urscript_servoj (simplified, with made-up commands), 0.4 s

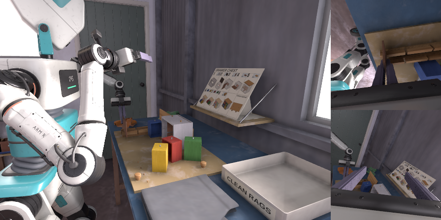R joints 49 28 -18 139 -113 66 1, 400 9 460, 45 89 -7, 86 -42 28, 128. L joints 29 108 -57 107 131 -58 -92, 309 433 94, 10 -46 -88, 98 21 0, 5. Torso joints 365. Base. Camera 403 -807 448, 15 96 -22, 99 -15 0
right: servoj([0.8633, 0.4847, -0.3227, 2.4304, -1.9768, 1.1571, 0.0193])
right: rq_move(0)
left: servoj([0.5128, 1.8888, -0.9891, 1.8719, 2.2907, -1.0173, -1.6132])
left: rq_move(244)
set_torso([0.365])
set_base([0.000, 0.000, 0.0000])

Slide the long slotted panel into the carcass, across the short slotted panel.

right: servoj([0.8641, 0.4851, -0.3220, 2.4304, -1.9758, 1.1576, 0.0199])
left: servoj([0.5540, 1.9731, -0.9590, 1.9520, 2.3577, -0.9869, -1.6379])
left: rq_move(255)
